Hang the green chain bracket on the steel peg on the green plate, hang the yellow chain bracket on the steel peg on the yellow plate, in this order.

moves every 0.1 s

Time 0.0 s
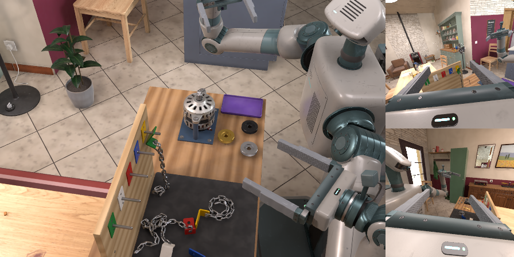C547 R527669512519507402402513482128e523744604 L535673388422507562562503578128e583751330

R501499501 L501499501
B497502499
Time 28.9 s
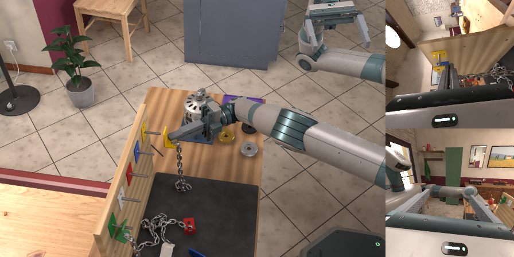C547 R600669485498507400401513503128e615744575 L480739462414499449499600500003e564692429

hold
hold
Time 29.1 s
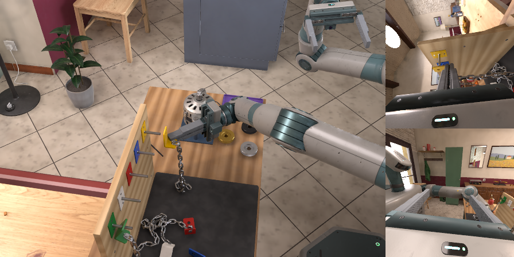C547 R600669485498507400401513503128e615744575 L480739462414499449499600500003e564692429

hold
hold
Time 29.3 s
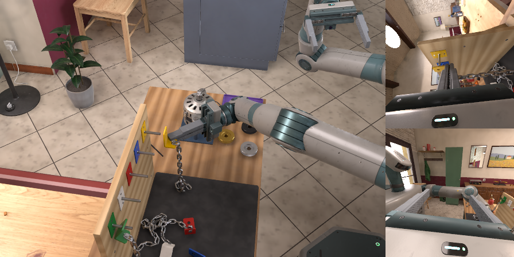C547 R600669485498507400401513503128e615744575 L480739462414499449499600500003e564692429

hold
hold
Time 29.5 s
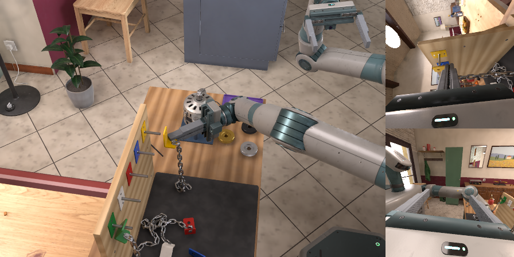C547 R600669485498507400401513503128e615744575 L480739462414499449499600500003e564692429

hold
hold
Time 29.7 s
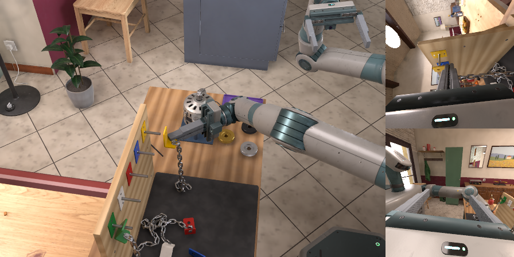C547 R600669485498507400401513503128e615744575 L480739462414499449499600500003e564692429

L499499499
L497499499
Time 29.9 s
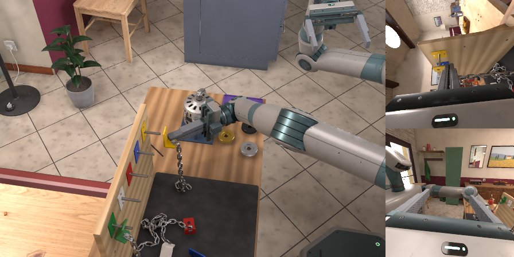C547 R600669485498507400401513503128e615744575 L479739462414499449499600500003e564693429

L495500499
L494500499
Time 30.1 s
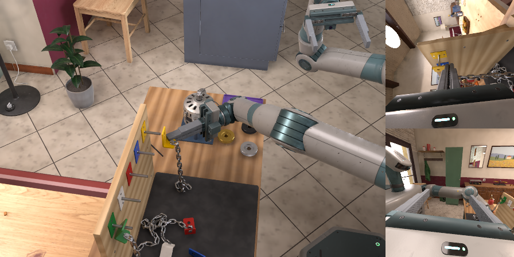C547 R600669485498507400401513503128e615744575 L479739462414499449499600500003e565693429

L494500500
L494499500
